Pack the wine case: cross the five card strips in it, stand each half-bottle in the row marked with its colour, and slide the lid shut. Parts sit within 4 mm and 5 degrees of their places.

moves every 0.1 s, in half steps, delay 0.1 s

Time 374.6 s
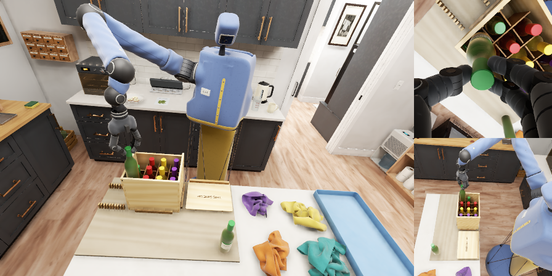C537 R424650413502600502570497571016t500476676i515515678m485514678e372532505

R498500496502500500500
R498502496
R500502498500500498500
R502504500
R504504502
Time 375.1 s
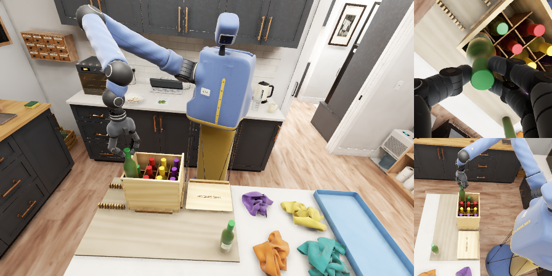C537 R423652412503600503570496571016t500476676i515515678m485514678e372534504

R504504502
R504504502
R504504502
hold
hold
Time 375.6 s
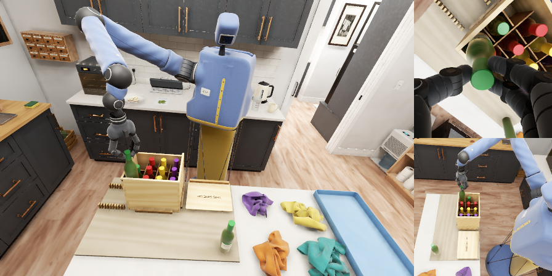C537 R423655412503600503570496571016t500476676i515515678m485514678e371536503

hold
hold
hold
hold
R506492500
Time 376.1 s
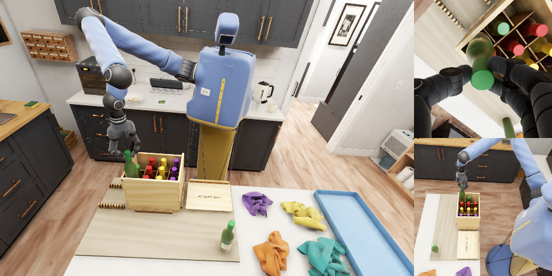C537 R423655412503600503570496571016t500476676i515515678m485514678e371536503

hold
hold
hold
R502522502t500526489i500479490m500476489
R502550504500500502500t500522491i500482492m500480490
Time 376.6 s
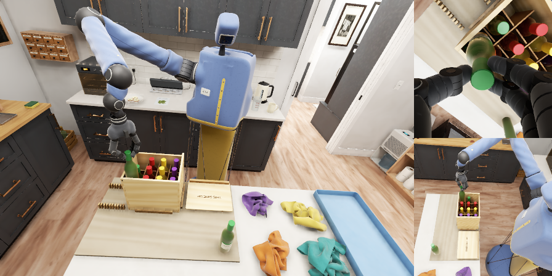C537 R423656412503600502570496571016t500476676i515515678m485514678e371536503

R502574504498500504500t500519493i500484493m500482492e492540477
R504578502494500506500t500517494i500486494m500483492e492538479
R506568504489500511500t500516494i500487495m500484493e493532483
R508548507485500515500t500515494i500488495m500485493e497520488
R507532509483500517500m500486494
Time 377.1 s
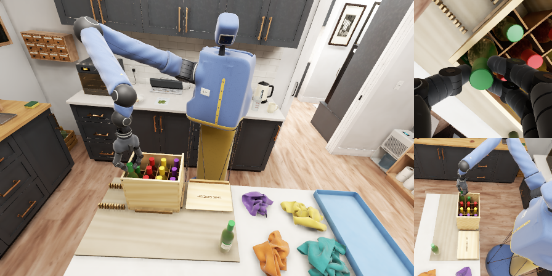C537 R423676412497600498570504571017t500475676i515515678m485514678e369544497

R508526507483500517500t500515495i500490496m500487495e493528489
R508526507483500517500e487544487
R506530504483500517500i500491497m500489496
R506530504481500519500
R508528505481500519500t500516494i500492497
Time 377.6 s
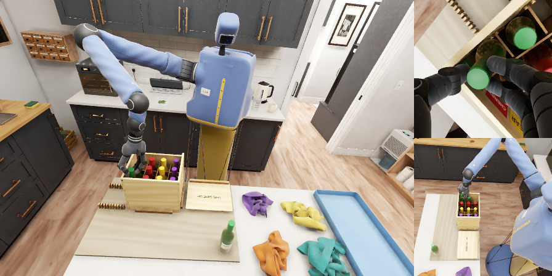C537 R424686413483597483568524569018t500473677i515514677m485514677e368551493

R508528505485500517500
R506530504489498513500
R502530502491500509500
R500524502491500507500
R502514502
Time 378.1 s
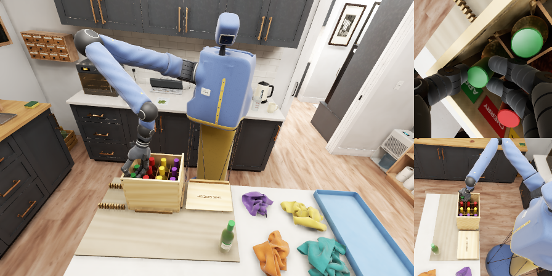C537 R424695414474593474565537566021t500473678i515516678m485515678e372555487

hold
hold
hold
R502494500498500502500
hold
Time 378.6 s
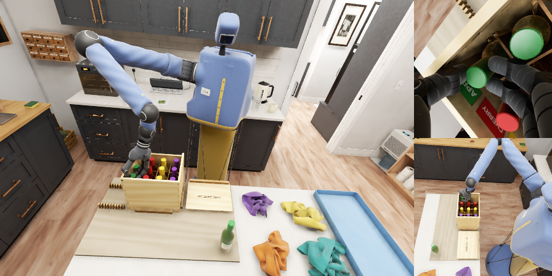C537 R425695414473592473565538566021t500472678i515516677m485515678e372557486

hold
hold
R504492502498500502500
hold
hold
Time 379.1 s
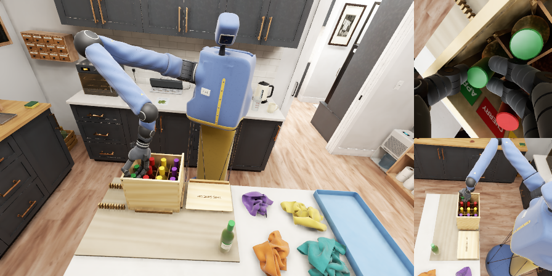C537 R425695414474593474565537566021t500473677i515516678m485515678e371556486

hold
R504494502498500502500
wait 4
R502496500500500502500t500510497i500494498m500493498
Rt500501500i500499500m500499500
Rt500499500i500501500m500501500
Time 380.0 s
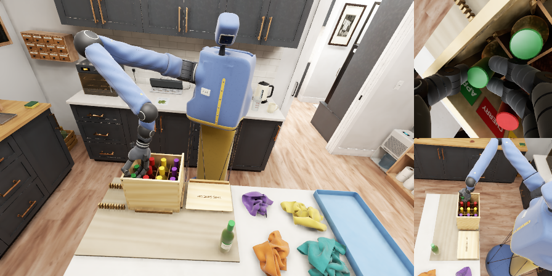C537 R425695414474593474565536566021t500473677i515517678m485516678e371557487

Rt500497500i500503500m500503500
Ri500503500m500503500
R504498502
Rt500500499
hold
hold
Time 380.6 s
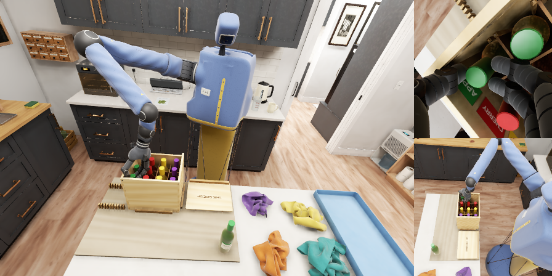C537 R425695414474593474565537566028t500468677i515520678m485519678e371556486

hold
R504490502
R506474504498500502500t500501500
R508458507500500500500t500498500i500507500m500508500
R510450507506500496500t500498499
R508452505513500489500t500500499
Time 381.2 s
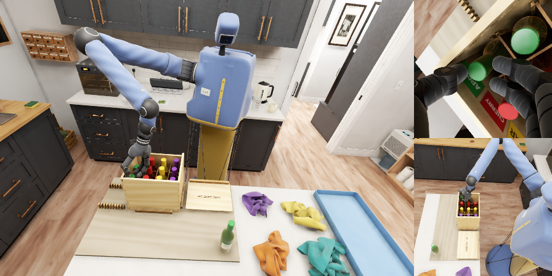C537 R425689414474593474565537566032t500468677i515523678m485522678e371554488

R502456500519502481500t500503500e481488533
R500462498524502478500t500504500
R504462494526500476500
R513464489524502476500
R529470484520504479500
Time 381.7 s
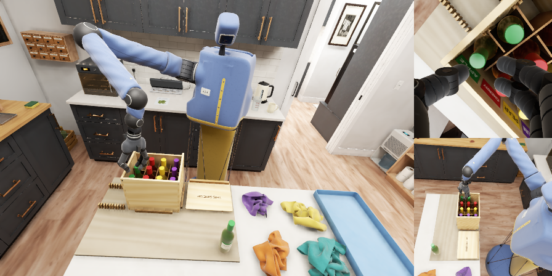C537 R426679414491599492570512570033t500471677i515527678m485527679e368550495

R550482478515508487500
R571494467506510494500e542504445
R587500462502514498500e551504436
R595502461500514500500e555508432
R597502459500514500500e559512432
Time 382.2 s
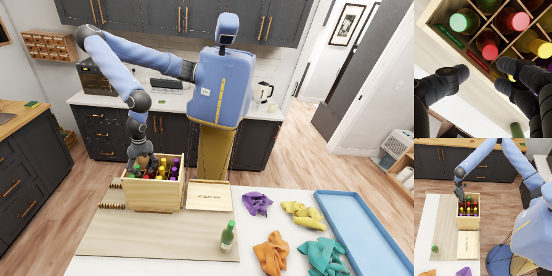C537 R443676406499600501577500564033t500471676i515527678m485527679e376550484

R595504459500514500500e561514434
R598504457498516500500e565514435
R598504457498516500500e567514437
R599502457498514500500e569516441
R599502459498514500500e573520441
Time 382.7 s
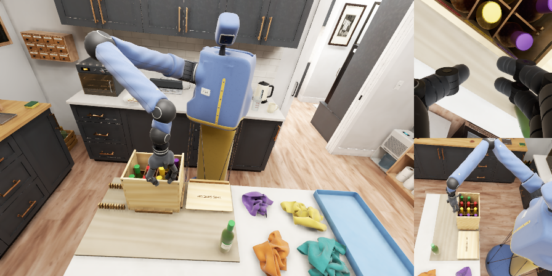C537 R468678394499600501585500553033t500471676i515527678m485527679e394552466

R599504459498514500500e574522443
R597502459498514500500e576520448
R595504459500514500500e580520450
R597504459500514498500e582522452
R597502459498514498500e582524456
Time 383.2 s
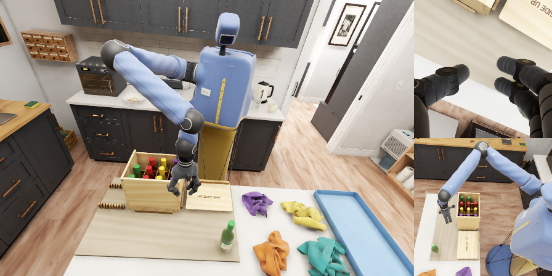C537 R494680382499600502591500541033t500471676i515527678m485527679e416556451

R597504459498516500500e587524458
R597504459498516500500e591524461
R597502459498514500500e595522465
R599502457498514500500e608502474
R597504459498514500500e612500478
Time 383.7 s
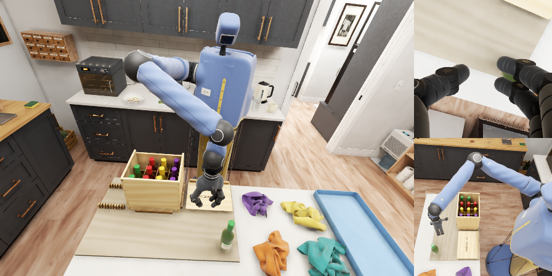C537 R520681370500600502596500527033t500471676i515527678m485527679e441561440

R597502459498514500500e610514478
R591504461498514500500
R579504466498512500500
R558502474496508500500
R535500487496506500500
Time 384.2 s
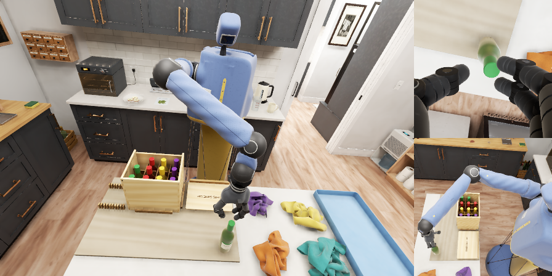C537 R544683359499600502599500515033t500471676i515527678m485527679e469564435

R514498497
hold
hold
hold
hold
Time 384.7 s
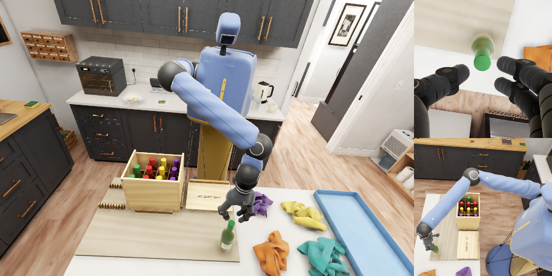C537 R547683357500600501599500513033t500471676i515527678m485527679e474566434

R498498502
hold
R498498504
hold
hold
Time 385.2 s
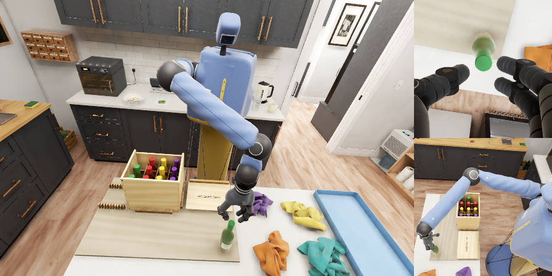C537 R546683357500600501599500513033t500471676i515527678m485527679e473566434

R504516500
R506538498
R504552500
R502554500t500504500i500496500m500495500
R500544502t500505500i500495500m500494500e509532493
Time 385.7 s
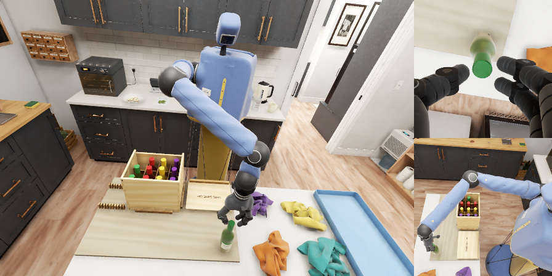C537 R547692357499600501599500513033t500471676i515527678m485527679e474571433

R500532504500498500500t500505500i500495500m500494500e508520497
R502514504t500499500i500495500m500494500
Ri500495500m500494500
Ri500495500m500494500
R500498502i500495500m500494500
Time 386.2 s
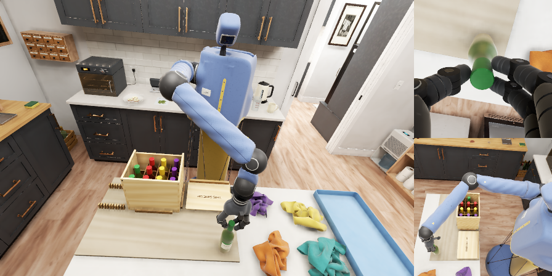C537 R547698357500600501599500514023t500473677i515519678m485517679e475575432

Ri500495500m500499499
Rt500501500i500499500m500498499
Rt500513496i500492497m500490496
Rt500522492i500485493m500482493
Rt500522491i500483492m500482492
Rt500522491m500482492
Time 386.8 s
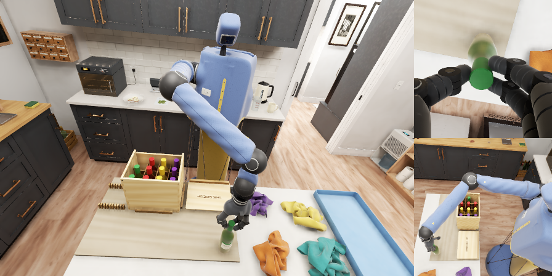C537 R547698357500600501599500514017t500475676i515515678m485514678e475575432

R500492502500502500500i500483493
R500468502500504500500
R500440502500506500500t500523491i500482492m500481492
R500410504500510500500t500526489i500480491m500479491
R502390506500512500500t500528487i500477489m500476489
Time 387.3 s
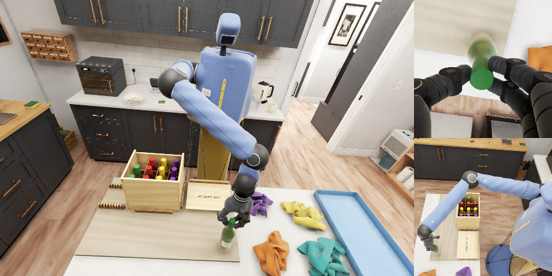C537 R547691357500600501599500511016t500476676i515515678m485514678e474572433

R500382504500512500500t500530487i500476489m500475489e507440517
R500384502500512500500e518424523
R500386502500514500500t500529486e524424526
R502388502502514500500e528426530
R502388502502512500500e534426533
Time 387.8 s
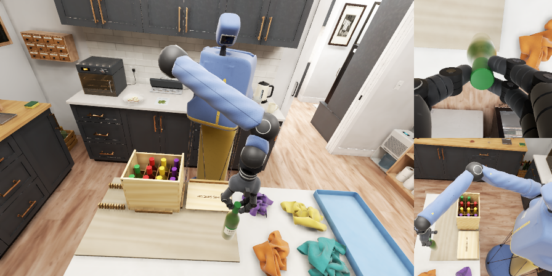C537 R547661357500600500600500498016t500476676i515515678m485513678e475553438

R500386502500512500500e530432530
R496392506500512500500e527434534
R491398509500514500500e522438534
R481414517500512500500e504452526
R470432524500512500500e486456525
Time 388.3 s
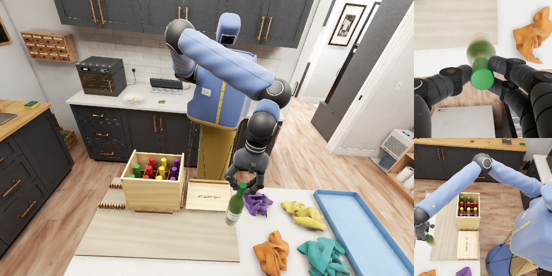C537 R546634357500600500599500486016t500476676i515515678m485514678e480533448

R456448531500512500500e468454530
R445462540502512500500e448462526
R430476551502512498500e416472522
R417484560502512498500e396478522
R413492566500512500500e392486524
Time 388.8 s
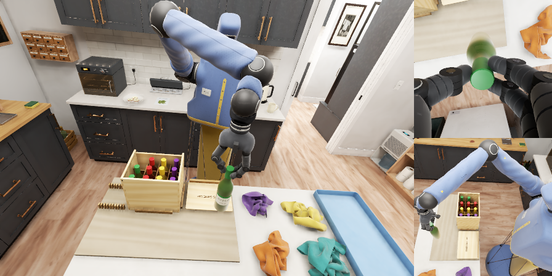C537 R531624367501600500597499475016t500476676i515515678m485514678e465521456

R411494565500514500500e396490528
R415494564502514500500e401494531
R415494564502512500500e405494535
R417494564502512500500e407496537
R417494564502512500500e411498539
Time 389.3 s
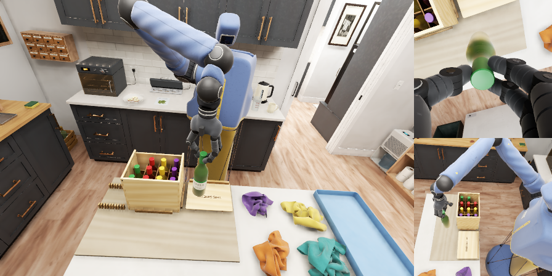C537 R507624384501600499593498464016t500476676i515515678m485514678e435517466

R415492562502514500500e412500544
R417494562502514500500e420496550
R417494562502512500500e435476565
R419494562502512500500e439474568
R419492564502512500500e431490563
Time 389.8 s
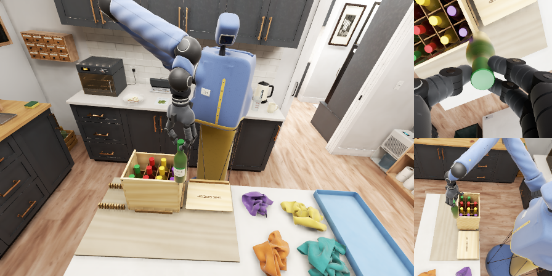C537 R483624401502600499588498452016t500476676i515515678m485514679e411514481

R417494562502512500500e425504561
R413494562502514500500e425510565
R413494562502514500500e429510567
R417492562500512502500e433510569
R419492562500512502500e434512571
